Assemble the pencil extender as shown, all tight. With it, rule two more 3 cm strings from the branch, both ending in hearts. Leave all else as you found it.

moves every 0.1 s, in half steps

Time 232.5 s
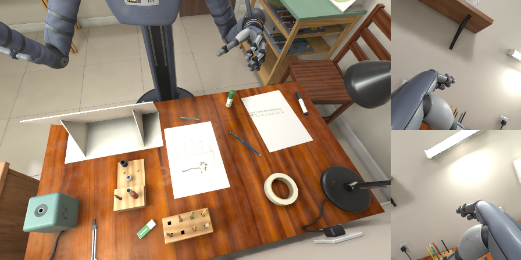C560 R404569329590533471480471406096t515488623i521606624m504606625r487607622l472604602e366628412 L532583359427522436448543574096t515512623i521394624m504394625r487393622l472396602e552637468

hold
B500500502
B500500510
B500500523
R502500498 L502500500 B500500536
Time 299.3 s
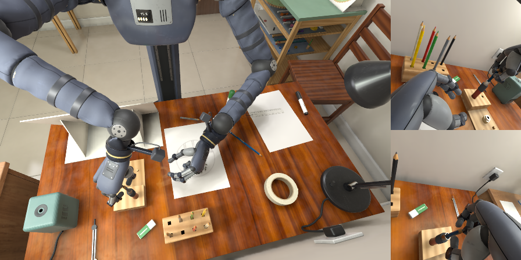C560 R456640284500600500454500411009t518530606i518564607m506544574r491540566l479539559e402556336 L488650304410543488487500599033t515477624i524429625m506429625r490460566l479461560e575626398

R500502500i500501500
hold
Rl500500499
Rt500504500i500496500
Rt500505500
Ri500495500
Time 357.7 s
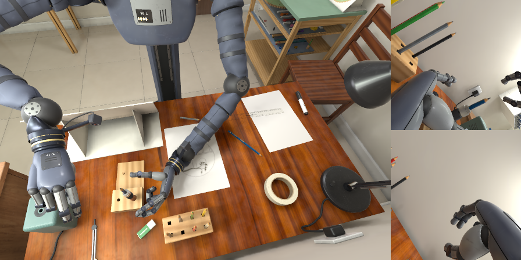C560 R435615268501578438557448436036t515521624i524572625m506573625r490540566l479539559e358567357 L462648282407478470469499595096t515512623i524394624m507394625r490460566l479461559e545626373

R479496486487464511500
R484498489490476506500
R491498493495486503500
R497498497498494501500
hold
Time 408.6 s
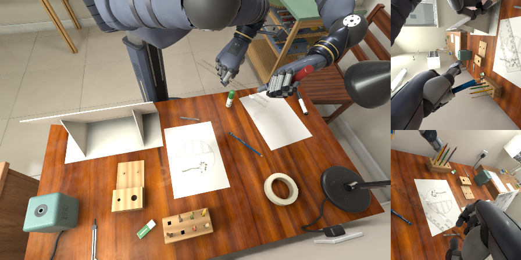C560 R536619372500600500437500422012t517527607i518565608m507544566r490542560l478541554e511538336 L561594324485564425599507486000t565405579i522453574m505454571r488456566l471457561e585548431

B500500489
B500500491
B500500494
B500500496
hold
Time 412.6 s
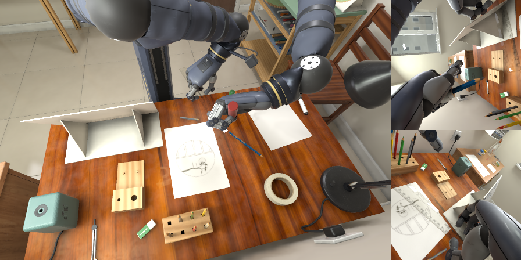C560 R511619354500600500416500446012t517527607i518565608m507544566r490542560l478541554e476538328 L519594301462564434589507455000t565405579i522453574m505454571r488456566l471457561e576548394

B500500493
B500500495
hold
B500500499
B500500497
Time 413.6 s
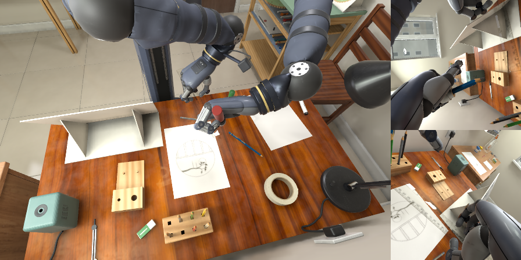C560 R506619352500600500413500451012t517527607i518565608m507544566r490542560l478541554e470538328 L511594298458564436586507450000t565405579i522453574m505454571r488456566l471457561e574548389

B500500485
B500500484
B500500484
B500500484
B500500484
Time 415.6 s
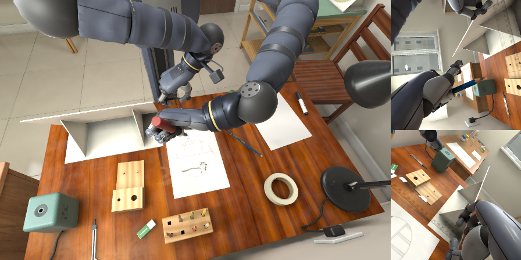C560 R491619346500600500406500467012t517527607i518565608m507544566r490542560l478541554e450538330 L486594293448564444576507436000t565405579i522453574m505454571r488456566l471457561e563548371

B500500494
hold
hold
hold
R500504500
R500510500 L500502500
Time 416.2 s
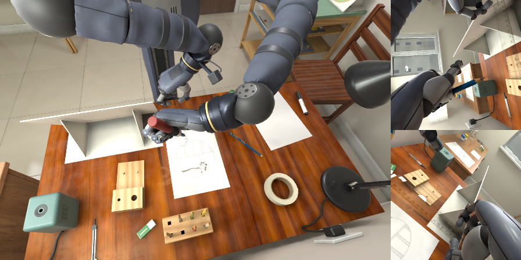C560 R490620346500600500405500467012t517527607i518565608m507544566r490542560l478541554e449538330 L485594293447564444576507435000t565405579i522453574m505454571r488456566l471457561e563548370

R499518502 L500510500
R501526503 L502524501502502501500
R502536501 L504546500503504499500
R502542501 L506564499504504500500
R501550503 L506578499504504500500
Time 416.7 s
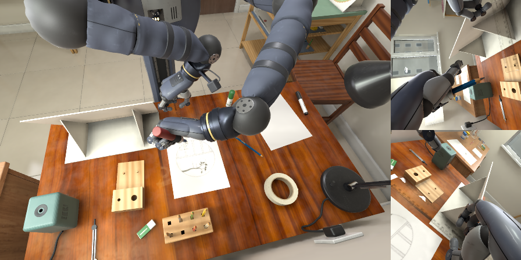C560 R490628347500600500405500467012t517527607i518565608m507544566r490542560l478541554e452543329 L486604293446565447574508434000t565405579i522453574m505454571r488456566l471457561e562555369

R501554503 L507584500504504500500
R499552502 L507586500504504500500
R502546501 L507584500504506500500
R502538501 L506580501504506500500
R499528502 L504572500504504500500
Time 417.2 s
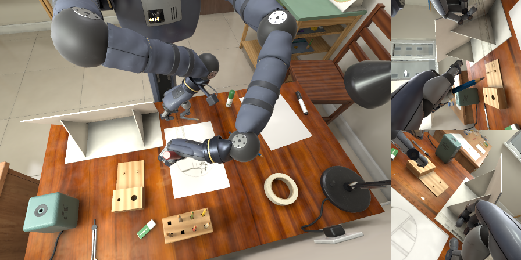C560 R490642347500600500405500467012t517527607i518565608m507544566r490542560l478541554e456552328 L488628293442567453571512430000t565405579i522453574m505454571r488456566l471457561e557571366

R499518502 L503552499503502499500
R499512502 L500530500503502499500
L502512501
R500500500
L502500501
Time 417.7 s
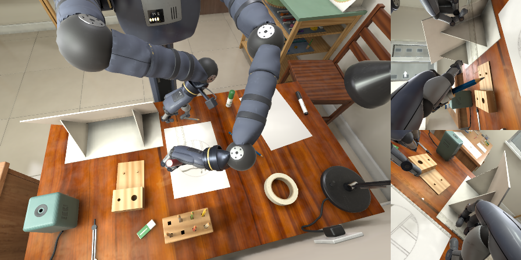C560 R490645347500600500405500467012t517527607i518565608m507544566r490542560l478541554e456554328 L488636293442568455570513430000t565405579i522453574m505454571r488456566l471457561e553577365

hold
Re505494503
Re513476510
Re520464517
Re520468517
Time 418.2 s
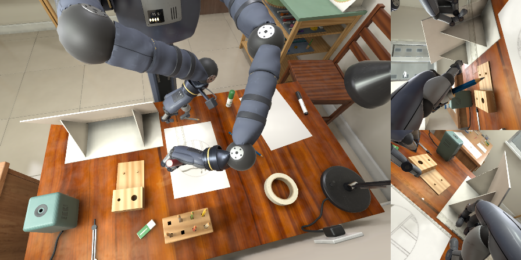C560 R490645347500600500405500467012t517527607i518565608m507544566r490542560l478541554e459550330 L488636293442568455570513430000t565405579i522453574m505454571r488456566l471457561e553577365

hold
hold
hold
hold
hold
hold
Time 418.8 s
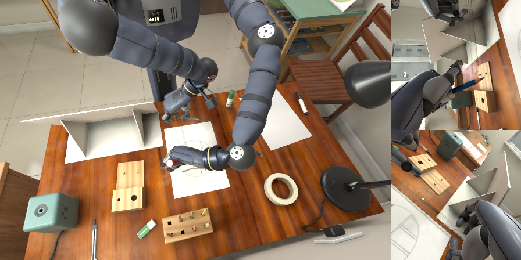C560 R490645347500600500405500467012t517527607i518565608m507544566r490542560l478541554e460547331 L488636293442568455570513430000t565405579i522453574m505454571r488456566l471457561e553577365

R500506500e502506501 L500506500e498500499
R500520500e502518501 L500520500e498514499
R500534500e502534501 L500534500e500532500
R500546500e503544499 L500546500e500544500
R500552500e504550500 L500552500e497548501
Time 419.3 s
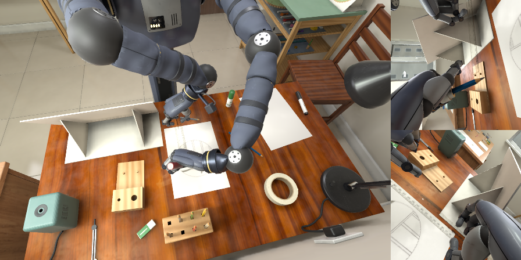C560 R490652347500600500405500467012t517527607i518565608m507544566r490542560l478541554e460554331 L488643293442568455570513430000t565405579i522453574m505454571r488456566l471457561e553583365

R500548500e503546499 L500548500e497546501
R500538500e500538500 L500538500e500538500
R500536500e500538500 L500536500e503536499
R501540503e500542500 L500540500e502542501
R499542502e500544500 L500542500e502544501
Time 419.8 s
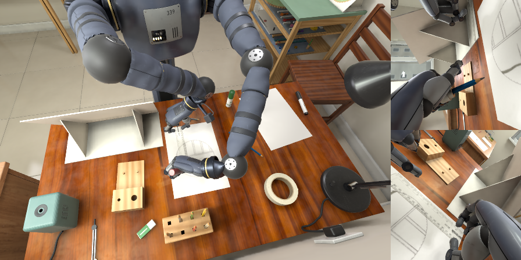C560 R490664347500600500405500467012t517527607i518565608m507544566r490542560l478541554e460566331 L488655293442568455570513430000t565405579i522453574m505454571r488456566l471457561e552596365

R500542500e500544500 L500542500e502542501
R500536500e498538499 L500536500e504536500
R500522500e497528501 L500522500e504526500
R500508500 L500508500
hold
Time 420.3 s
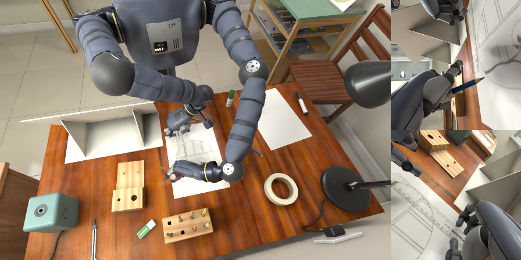C560 R491672347500600500405500467012t517527607i518565608m507544566r490542560l478541554e460575331 L488663293442568455570513430000t565405579i522453574m505454571r488456566l471457561e553604365

hold
hold
hold
R499508502e499512497 L501506503
R499516502e499522494 L500512507
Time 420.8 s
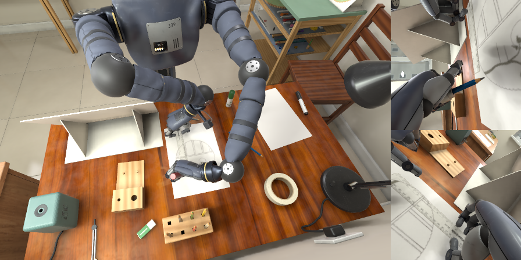C560 R490673347500600501406500467012t517527607i518565608m507544566r490542560l478541554e460576331 L488664294442568455570513430000t565405579i522453574m505454571r488456566l471457561e553604365

R500518500e497526493 L499514509498500499500
R500514500497500501500e495526492 L499512509
R499512502e495526492 L500506504
R500510500e494520494
R500508500e498516496
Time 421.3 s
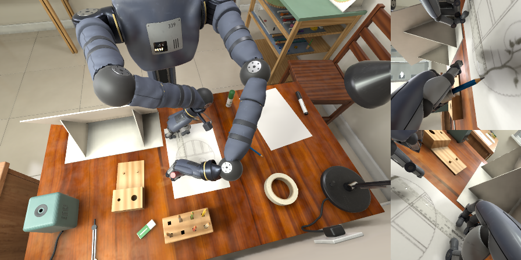C560 R490676347499600500405499467012t516527607i518565608m507544566r490542560l478541554e459582329 L488666295442567454570512430000t565405579i522453574m505454571r488456566l471457561e554605366

hold
hold
hold
L501504503
L499508506
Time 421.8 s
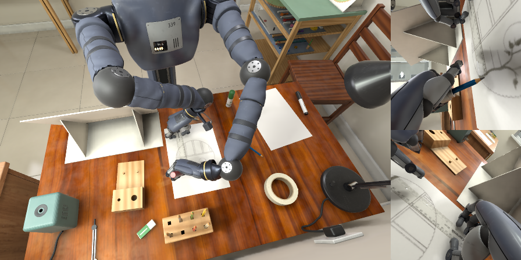C560 R490676347500600499405499467012t516527607i518565608m507544566r490542560l478541554e458583329 L488667296442567454570512430000t565405579i522453574m505454571r488456566l471457561e554605366

L499510506
L500508504
L500508504
L499506506
L500504504
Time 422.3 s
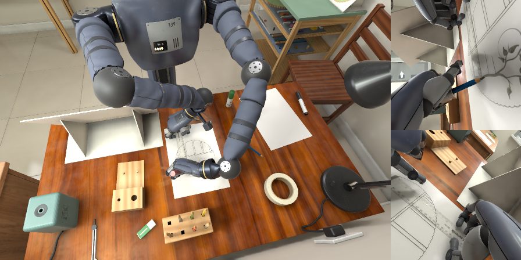C560 R490676347500600499405499467012t516527607i518565608m507544566r490542560l478541554e458583329 L487669297442567454570512430000t565405579i522453574m505454571r488456566l471457561e556606366

hold
hold
L498502499
L498504499
hold
Li500500498m500500499r500500499
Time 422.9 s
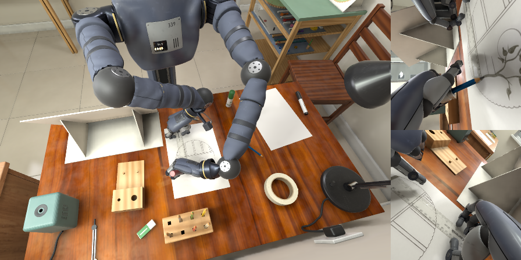C560 R490676347500600499405499467012t516527607i518565608m507544566r490542560l478541554e458583329 L487669297442568455570512430000t565405579i522453574m505454571r488456567l471457561e555606366

hold
Lm500500498
hold
L501504498i500500496m500499496r500499496
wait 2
L500500500m500499496
L500494500
L497494498
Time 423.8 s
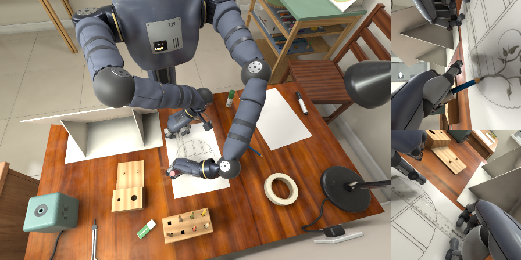C560 R490676347500600499405499467012t516527607i518565608m507544566r490542560l478541554e458583329 L487669297442568455570512430000t565405579i522453573m505454571r488456566l471457561e556605366

L492498497
L492504497m500499497r500500497
L497506498
hold
L500504500
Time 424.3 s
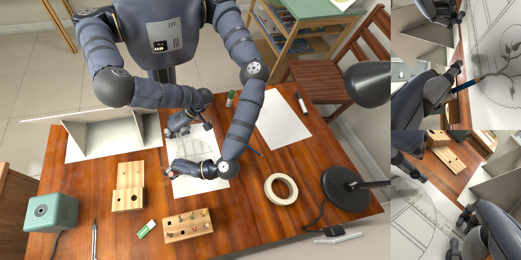C560 R490676347500600499405499467012t517527607i517565608m507544566r490542560l478541554e458583329 L486669297442568454570512430000t565405579i522454573m505454571r488456566l471457561e554606366

L498504503
L496504510i500500498m500500499r500500499
L497504512
L497504512m500500498
L497504512
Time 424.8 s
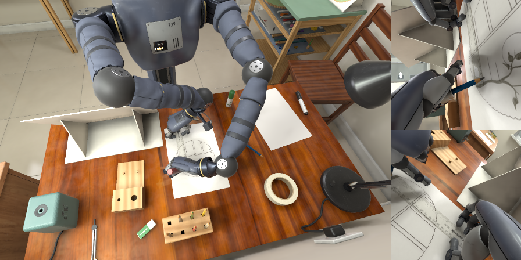C560 R490676347500600499405499467012t517527607i517565608m507544566r490542560l478541554e458583329 L485669299442568455570512429000t565405579i522454574m505454571r488457567l471457561e557605367

L498504511i501500496m500499496r500499496
L498504511
L497504512
L497504512i500500496m500499496
L497504512
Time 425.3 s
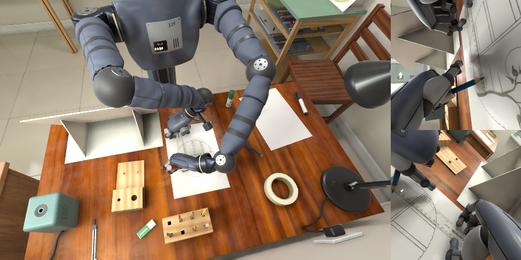C560 R490676347500600499405499467012t517527607i518565608m507544566r490542560l478541554e458583329 L485669302443568455570512429000t566405579i522454573m505454570r488456566l471457561e560604368

L498502511
L498502511
Ll500500499
L501502503
L502496501
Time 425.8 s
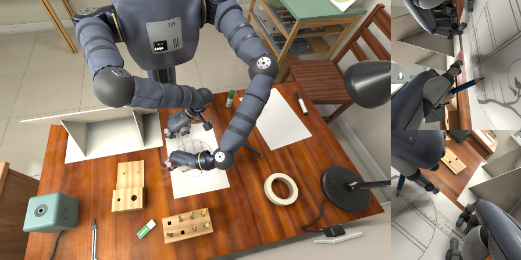C560 R490676347500600499405499467012t516527607i518565608m507544566r490542560l478541554e458583329 L484669305442568455570512429000t566405579i522454573m505454570r488456566l471457560e562603368

L503492499
L501492498l500500499
hold
hold
hold
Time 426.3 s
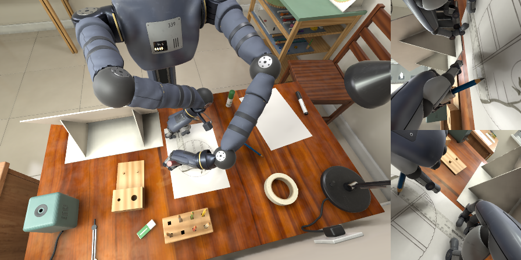C560 R490676347500600499405499467012t516527607i518565608m507544566r490542560l478541554e458583329 L485668305442568454570512430000t566405579i522454573m505454570r488456566l471457560e562603369

L502498501498500503500
R500502500 L503494502494500506500
R502498501 L507490504490500508500
R502496501e493510496 L506488506488500512500
R502500501e488516493 L506488506488500512500
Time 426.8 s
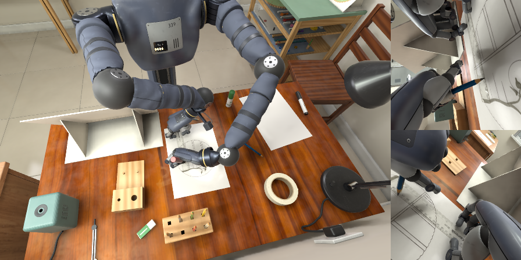C560 R491676347500600500406499467012t516527607i518565608m507544566r490542560l478541554e458584329 L486665305437559449569512429000t566405579i522454573m505454570r488456566l471457560e567604371

R500506500e490518494 L506490506488500512500
Re493512496 L506488506488502512500
R500504500 L507490507489502510500
L502496504491500506500
L499504502
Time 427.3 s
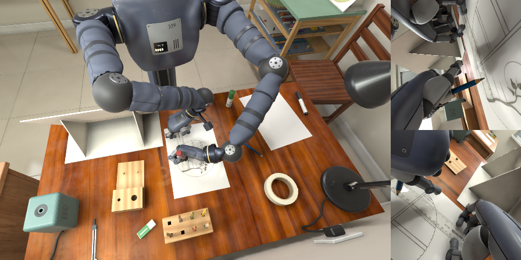C560 R491676347499600499405499467012t516527607i518565608m507544566r490542560l478541554e457587328 L487663307433549444568511427000t566405579i522454573m505454570r488456566l471457560e572608375

hold
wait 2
L500502500
L498506499
L498506499
L498504499
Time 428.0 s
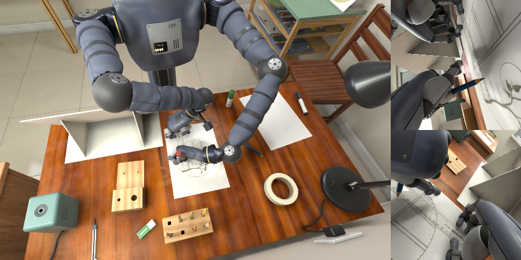C560 R491676347500600499405499467012t516527607i518565608m507544566r490542560l478541554e457587328 L486664307433549444568511427000t566405579i522454573m505454570r488456566l471457560e572609375

L498504499
L498504499
hold
Li500500498m500500499r500500499
Lm500500498
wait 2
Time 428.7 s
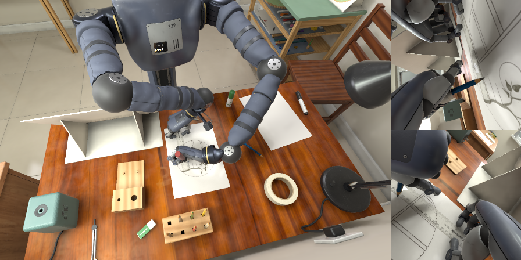C560 R491676347500600499405499467012t516527607i518565608m507544566r490542560l478541554e457587328 L486664306433549445568511427000t565405579i522454573m505455571r488457566l471458560e571609374

L499504494i500500495m500499495r500499496l500500498
L499504490e490500496
L500502488e488500493
L503502488
L503502488
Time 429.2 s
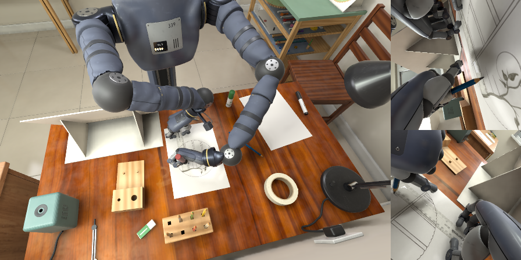C560 R491676347500600499405499467012t516527607i518565608m507544566r490542560l478541554e457586328 L487665304433549445568511427000t566405579i522455573m505455570r488457566l471458560e569609373

L501502487
L500502488
L503502488
L501502487
L501502487
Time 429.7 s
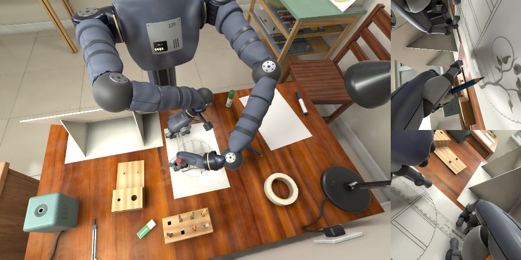C560 R491676347499600499405499467012t517527607i518565608m507544566r490542560l478541554e457586328 L487665301433549445568511427000t566405579i522455573m505455570r488457566l471458560e567610372

L501502487
L503502488
hold
L499502497
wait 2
L500502504
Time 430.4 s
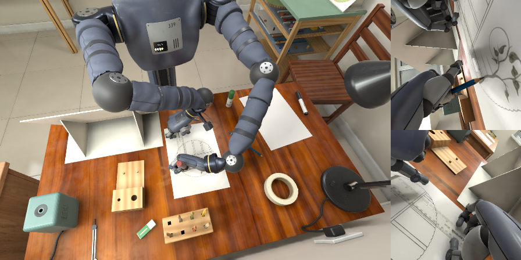C560 R491676347500600499405499467012t517527607i518565608m507544566r490542560l478541554e457586328 L487665299433549445568511427000t566405579i522455573m505455570r488457566l471458560e565610371

L499502509
L498504511
L498504511
L498504511
L498504511
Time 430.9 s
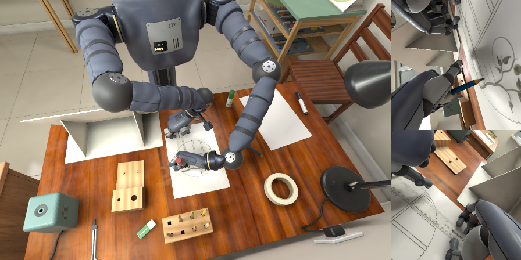C560 R491676347500600499405499467012t516527607i518565608m507544566r490542560l478541554e457586328 L487665301433549445568510427000t566405579i522455573m505455570r488457566l471458560e567610372

L498502511
L498502511
L498504511
L498504511
L498504511
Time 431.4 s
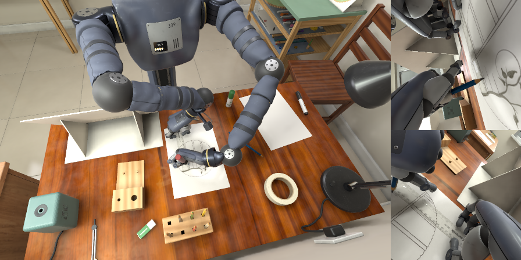C560 R491676347500600499405499467012t516527607i518565608m507544566r490542560l478541554e457586328 L486665304433549445568510427000t566405579i522455573m505455570r488457566l471458560e569609373

L498502511
L498502511
L498504511
hold
L499502502
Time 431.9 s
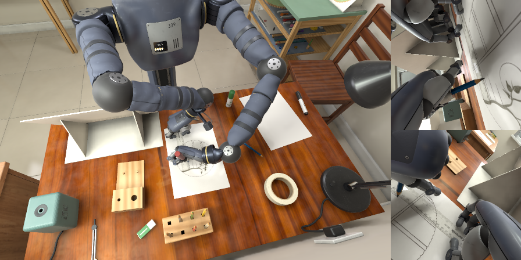C560 R491676347500600499405499467012t516527607i518565608m507544566r490542560l478541554e457586328 L486665307433549445568511427000t566405579i522455573m505455570r488457566l471458560e571609374

L502496501
L503490499
L501490498
L500494500
hold
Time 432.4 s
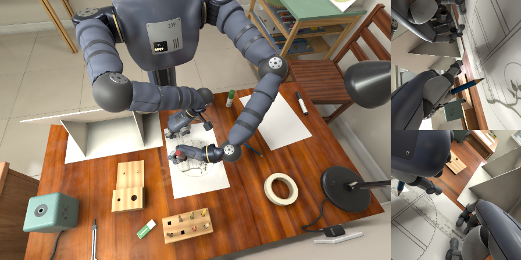C560 R491676347500600499405499467012t516527607i518565608m507544566r490542560l478541554e457586328 L486663307433549444568511427000t566405579i522455573m505455570r488457566l471458560e572608375

hold
hold
Re514476508
Re530450521
Re537446528
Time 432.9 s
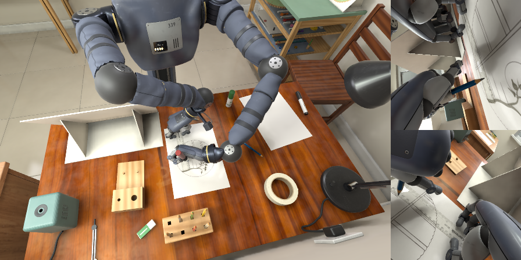C560 R491676347500600499405499467012t516527607i518565608m507544566r490542560l478541554e460581330 L486663307433549444568511427000t566405579i522455573m505455570r488457566l471458560e572608375

Re537446532
Re534452533
hold
hold
hold
hold
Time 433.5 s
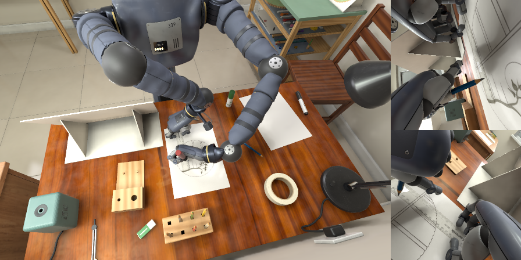C560 R491676347500600499405499467012t516527607i518565608m507544566r490542560l478541554e466572336 L486663307433549444568511427000t566405579i522455573m505455570r488457566l471458560e572608375

R498500499
R497498498e487508490
R492494497e481508486
R486490496e476502485
R483494494e474504484
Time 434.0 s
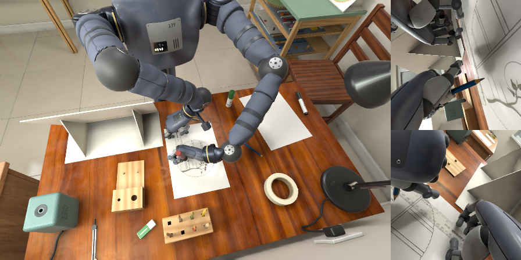C560 R488675346500600500405500467012t517527607i518565608m507544566r490542560l478541554e462573333 L486663307433549444568511427000t566405579i522455573m505455570r488457566l471458560e572608375

R481500493e476512483
R485504493e481514486
R492508497e486516489
R496508500e489518491
R499506502e491516492
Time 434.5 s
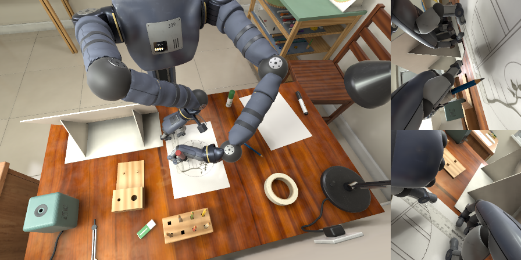C560 R486676345500600500405499467012t517527607i518565608m507544566r490542560l478541554e457577330 L486663307433549444568511427000t566405579i522455573m505455570r488457566l471458560e572608375

R500504500
L500500500
hold
hold
L500504500
L500508500
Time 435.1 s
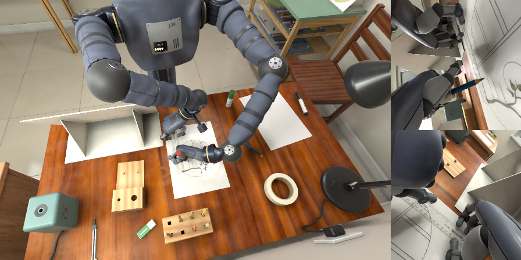C560 R486676345500600499405499467012t516527607i518565608m507544566r490542560l478541554e457578329 L486664307433549444568511427000t566405579i522455573m505455570r488457566l471458560e572608375

L498510499
L498508496
L500504496
L503504495
L505504496
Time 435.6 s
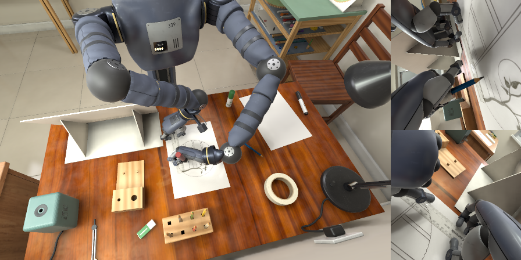C560 R486676345500600499405499467012t516527607i518565608m507544566r490542560l478541554e457578329 L486665306433549444568511427000t566405579i522455573m505455570r488457566l471458560e571609374

L507504497
L508504498
L509504501
L507504504
L504504505
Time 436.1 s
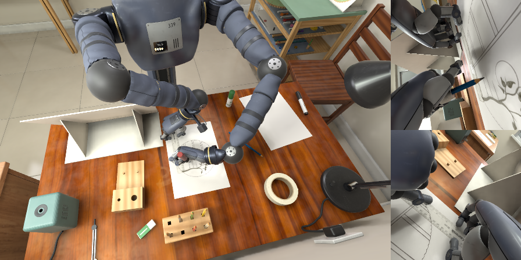C560 R486676345500600499405499467012t516527607i518565608m507544566r490542560l478541554e457578329 L488665306433549445568511427000t566405579i522455573m505455570r488457566l471458560e572609375

L501504506
L500504507
L499504506
L499504506
L497504505
